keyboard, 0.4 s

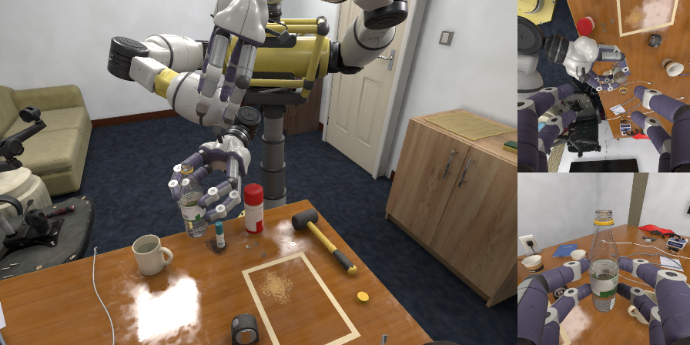R -171 473 612, -37 28 -88, -92 -1 39, 49, tips 29 -36 234, 29 38 234, -29 38 234, -29 -37 234. L -105 223 690, -37 93 -6, 15 0 -99, 120, tips 29 72 235, 29 -73 235, -29 -72 234, -29 73 235. Camera 721, -1 53 85, 100 1 0

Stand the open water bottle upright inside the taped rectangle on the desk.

R> d72 s28 q4 x14
